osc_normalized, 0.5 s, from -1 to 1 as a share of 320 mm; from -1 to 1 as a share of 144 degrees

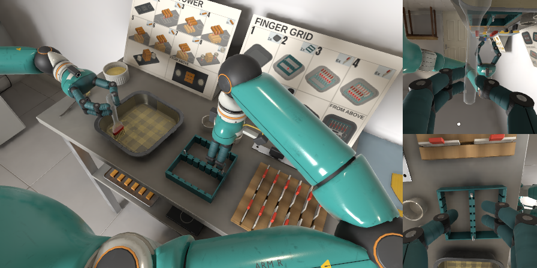R 400 -304 113, 0 1 -100, -97 24 0, 33, tips 0 -26 146, 12 24 147, -12 24 147. L 417 -4 169, -32 -94 -12, 94 -33 3, 12, tips 0 16 145, 12 -13 145, -12 -13 146. Camera 68 -328 594, 61 15 -78, 29 -96 4

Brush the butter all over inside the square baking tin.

[0.000, 0.000, 0.000, 0.000, 0.000, 0.000, 0.48, 0.000, 0.000, 0.000, 0.000, 0.000, 0.000, 0.000, 0.000, 0.000, -0.001, 0.005, 0.001, 0.003, 0.001, 0.000, 1.00, 0.000, 0.000, 0.000, 0.000, 0.000, 0.000, 0.000, 0.000, 0.000]
